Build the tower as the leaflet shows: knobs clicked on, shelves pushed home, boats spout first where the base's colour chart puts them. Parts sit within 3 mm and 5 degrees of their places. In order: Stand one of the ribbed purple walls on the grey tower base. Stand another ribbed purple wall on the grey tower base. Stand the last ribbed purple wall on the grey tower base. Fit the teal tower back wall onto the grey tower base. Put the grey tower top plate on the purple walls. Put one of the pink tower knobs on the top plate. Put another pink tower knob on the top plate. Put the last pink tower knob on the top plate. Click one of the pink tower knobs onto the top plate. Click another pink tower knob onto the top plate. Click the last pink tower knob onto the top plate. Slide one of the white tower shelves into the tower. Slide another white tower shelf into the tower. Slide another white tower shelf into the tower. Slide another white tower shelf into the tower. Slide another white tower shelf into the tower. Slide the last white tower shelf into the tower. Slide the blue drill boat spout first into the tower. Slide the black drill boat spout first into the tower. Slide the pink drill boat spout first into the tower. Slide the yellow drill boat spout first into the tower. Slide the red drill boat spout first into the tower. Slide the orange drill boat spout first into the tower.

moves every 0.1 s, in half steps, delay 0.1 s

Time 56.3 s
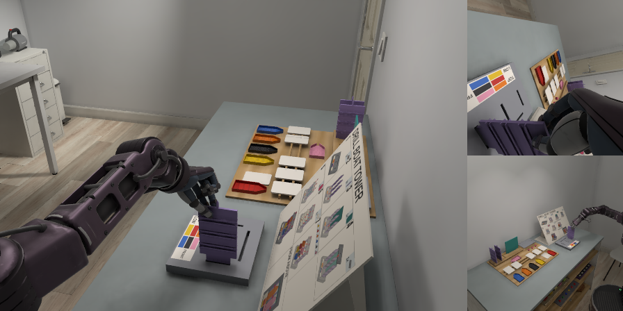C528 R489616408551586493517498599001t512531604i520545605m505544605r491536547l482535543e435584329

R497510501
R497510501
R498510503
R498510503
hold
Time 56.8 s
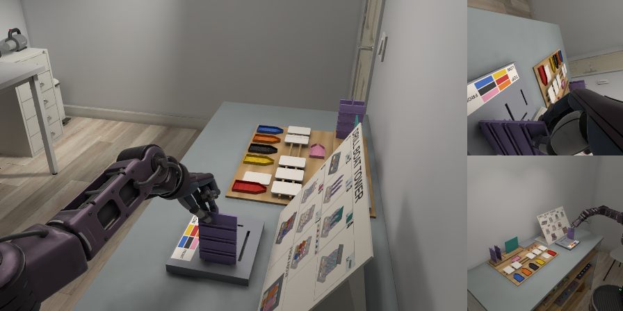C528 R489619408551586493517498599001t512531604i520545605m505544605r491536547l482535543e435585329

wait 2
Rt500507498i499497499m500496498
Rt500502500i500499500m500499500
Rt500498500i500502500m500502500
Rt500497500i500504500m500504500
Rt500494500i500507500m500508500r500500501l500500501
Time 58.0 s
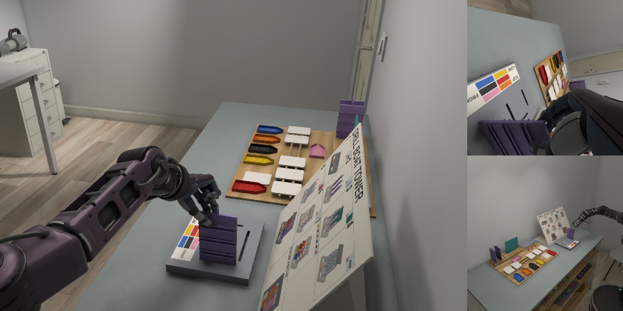C528 R489619408551586493517498599016t512525604i519554605m505553605r491534552l482533547e435586329

R501446494l500500501
R510440480500502500500r500500502
R516450465500506500500t500499500i500501500m500502500l500500501
R525466455500508500500l501500501
R535480451500506500500l501500501
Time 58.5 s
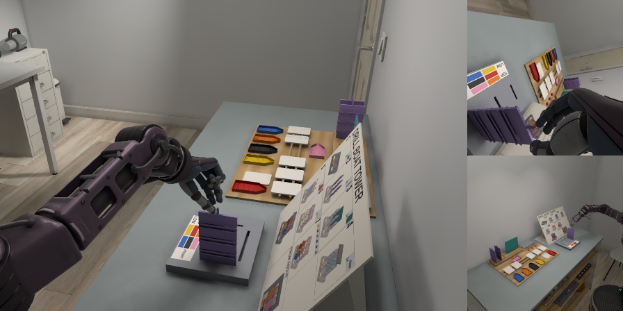C528 R492607403551586492519498598017t512525604i519554605m505554605r491534555l482533548e434582328

R541496452499506502500l500500501
R545508457499508502500l500500501e496498495
R547516461500508500500l500500501e499500497
R545520464498506499500
R541520467498506499500
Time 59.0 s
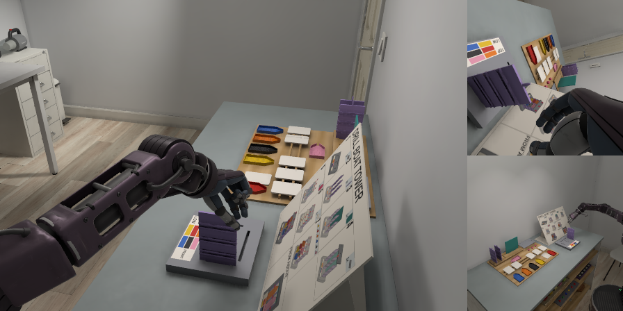C528 R504608391549586489525498597018t512524604i520555605m505555605r491534556l482533550e433581326

R533516473500506500500
R517510487
hold
R498498503
hold
B501501500
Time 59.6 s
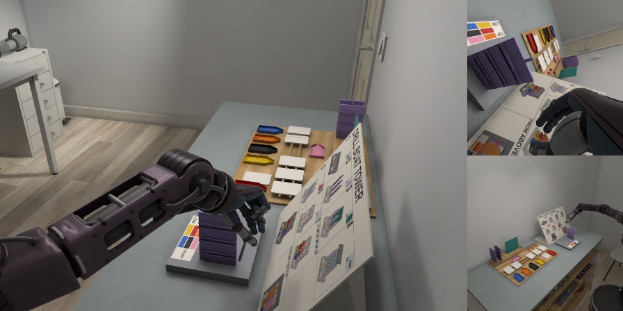C528 R510611386549586487528498596018t512524604i520555605m505555605r491534556l482533550e433583327

B503503501
B506508502
B510514503
B515520503
B519524504
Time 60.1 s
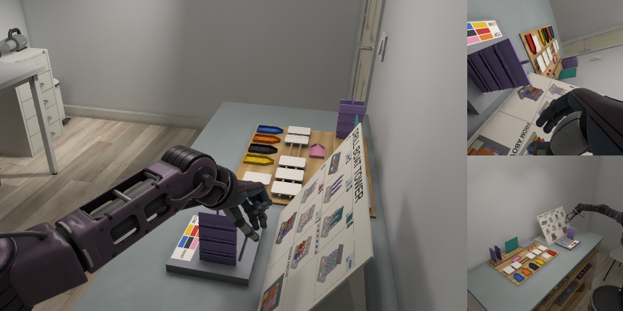C528 R511611390549586488528498596018t512524604i520555605m505555605r491534556l482533550e435583331

B523529506
B526534507
B530538508
B533542508
B535546509
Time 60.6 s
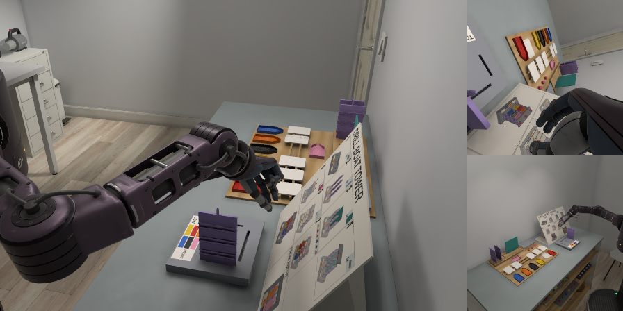C528 R519611413549586489525498597018t512524604i520555605m505555605r491534556l482533550e444583352

B537549510
B540552511
B541554511
B542556511
B544557511
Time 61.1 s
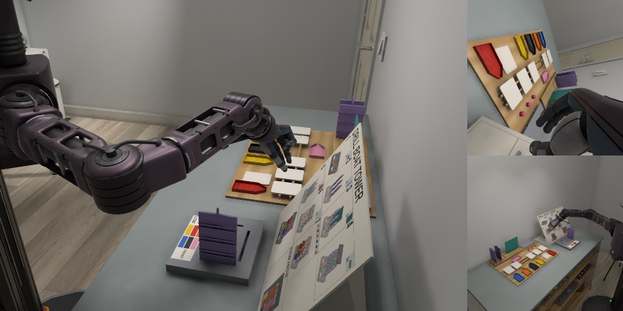C528 R530611451550586490522498598018t512524604i520555605m505555605r491534556l482533550e458583387

B545558511
B545559512
B545559512
B545558512
B544558511
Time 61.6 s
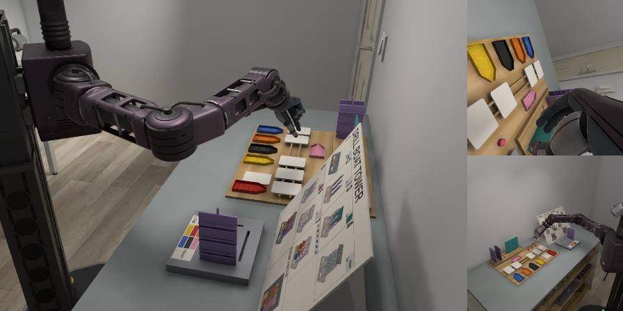C528 R542611496550586492518498598018t512524604i520555605m505555605r491534556l482533550e473583429

B543556511
B541554511
B539551510
B537549509
B535545509
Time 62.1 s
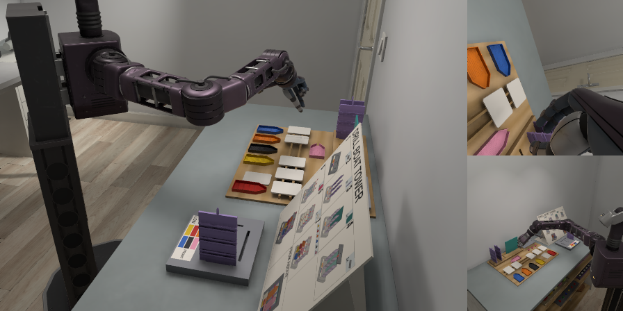C528 R551611539550586494514498599018t512524604i520555605m505555605r491534556l482533550e484583469

B532541509
B529537508
B526533506
B522529505
B518523505
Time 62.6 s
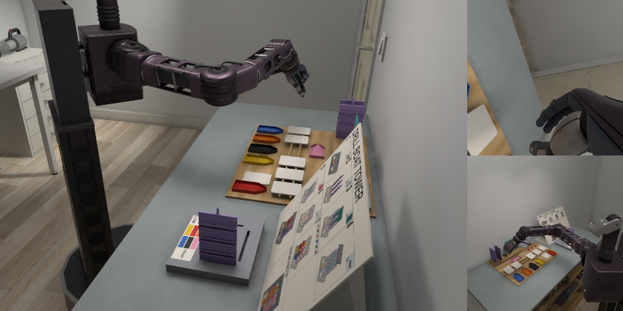C528 R557611570551586496511498599018t512524604i520555605m505555605r491534556l482533550e492583498

B514518504
B510513503
B506508501
hold
hold
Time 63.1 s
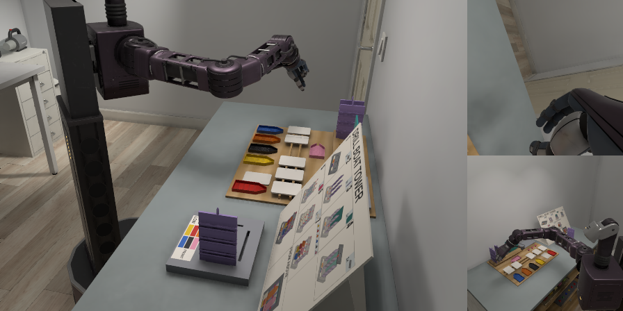C528 R559611583551586496509499600018t512524604i520555605m505555605r491534556l482533550e495583510

hold
hold
hold
R516496486500502500500
R534492464500504500500
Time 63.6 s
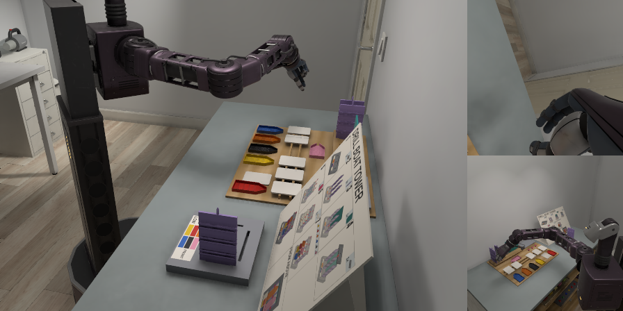C528 R559611583551586497509498600018t512524604i520555605m505555605r491534556l482533550e495583511

R552490445500506500500
R562488437499506502500
R568488434497508501500
R566490437498508499500
R556494447498508499500
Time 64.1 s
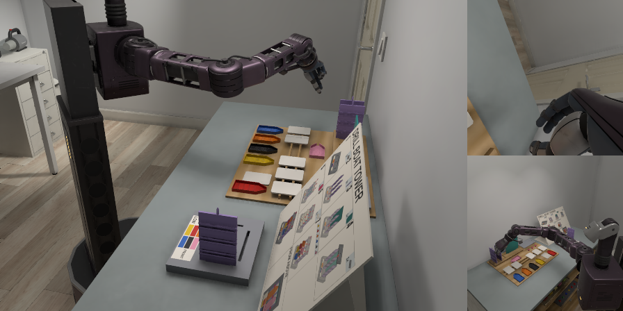C528 R573609569549587494514499599018t512524604i520555605m505555605r491534556l482533550e496582512

R544498459500506500500
R540500466498506499500
R540504466498506499500
R536506468498506499500
R530506474500506500500
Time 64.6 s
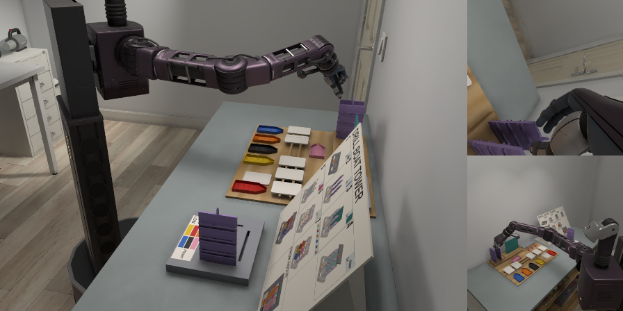C528 R586609558549587490520500598018t512524604i520555605m505555605r491534556l482533550e500582519

R517504484
hold
hold
hold
hold
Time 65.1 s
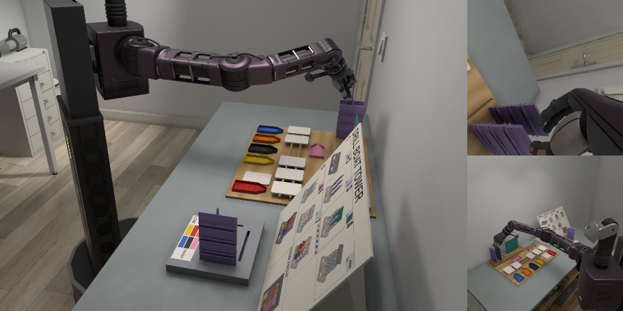C528 R590610554548587489522499597018t512524604i520555605m505555605r491534556l482533550e502582524

R500518500498500499500
R503536499
R504540498
R503532499
R500518500
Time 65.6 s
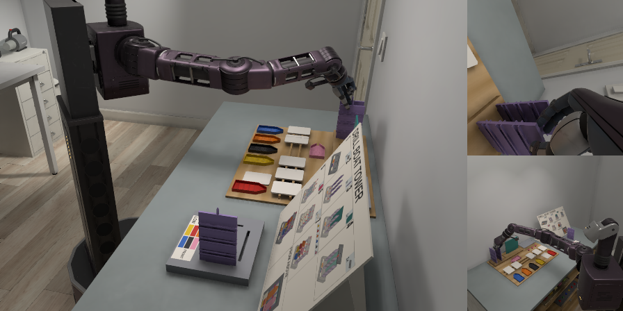C528 R591617553549587489522500597018t512524604i520555605m505555605r491534556l482533550e502584524

hold
hold
Rt500505500i500496500m500495500
R497498501
Rt500505500i500495500m500495500
Rt500504500i500495500m500495500
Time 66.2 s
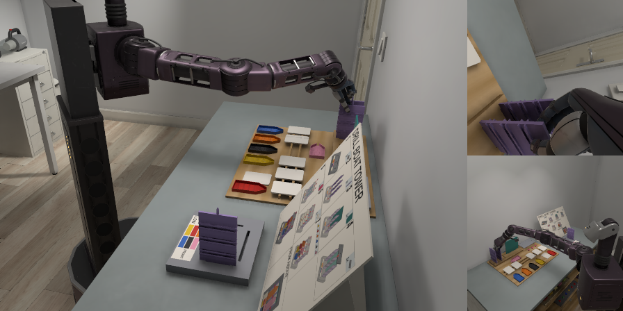C528 R592619553549587489522500597011t512528604i520552605m505552606r491534556l482533550e502586525

Rt500504500i500495500m500495500
Rt500504500i500495500m500495500
Rt500502500i500495500m500494500
Rt500503499i500499499m500498499
Rt501509497i499498499m500498498r500500499l500500499
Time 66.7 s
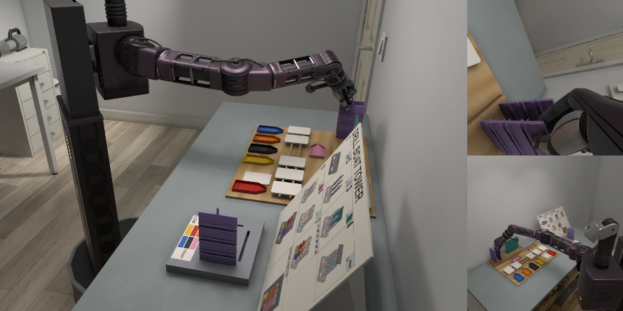C528 R592619553549587489522500597002t512531605i520546606m505545606r491534556l482533550e502586525

Rt502514495i499497498m500496497r500500497l501500498
Ri499495498m500495497
Rt501512496i499494498m500494497l501501498
Rt501511496r500500498l501500498
Rr500500498l500500498
Rm499494497r500500498l500500498
hold
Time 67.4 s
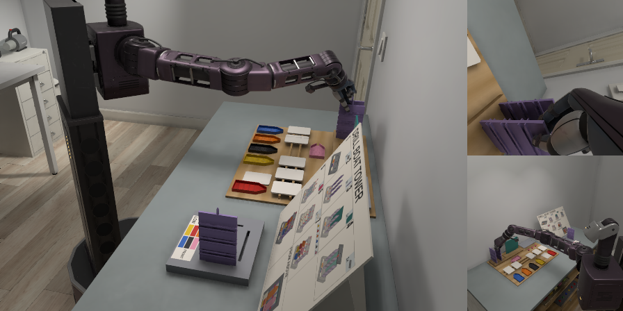C528 R592619553549587489522500597001t513532604i520546606m506546606r492534551l482533546e502586525

Rr500500498l500501498
R497494501
R496476502
R492456505r500501498l500501499e497476493
R475450515
R452456529
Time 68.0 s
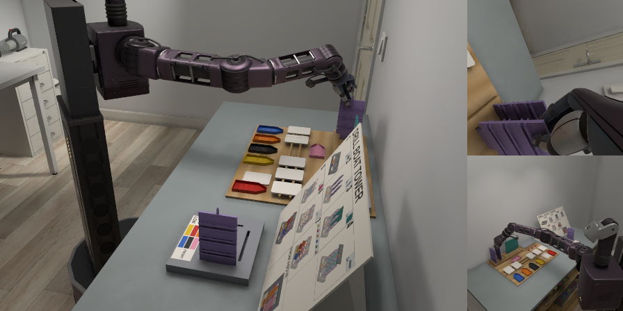C528 R591613554549587489522500597001t513533604i520546606m505546606r492534548l482535543e502583524

R431468544501498498500
R421478553
R428488550
R442494542500498500500
R446498542
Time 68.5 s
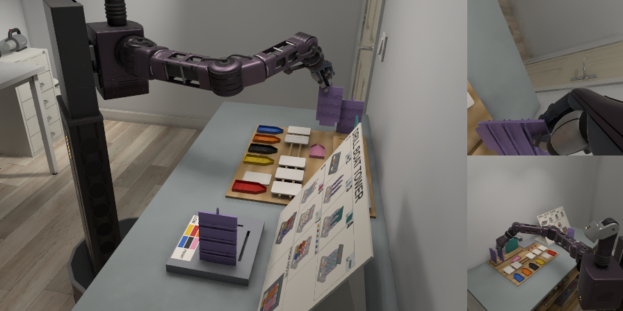C528 R574607565550586489522500598001t513533604i520546606m505546606r492535548l482535543e496581512

R439498550503496499500
R429498562
R423498568e495494492
R434500558500498500500e499494497
R453498542e500498500
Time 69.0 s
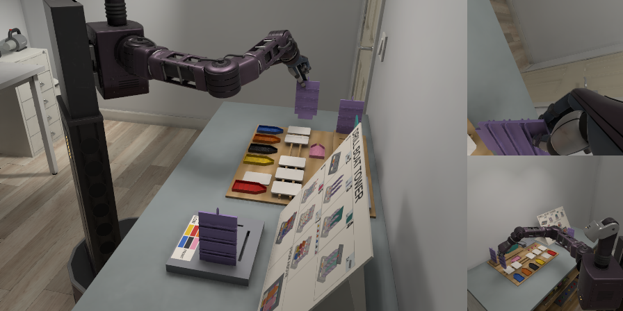C528 R558607579551586491520499598001t513533604i520546606m505546606r492535548l482535543e494581508

R475500522500498500500
hold
hold
hold
B499499500
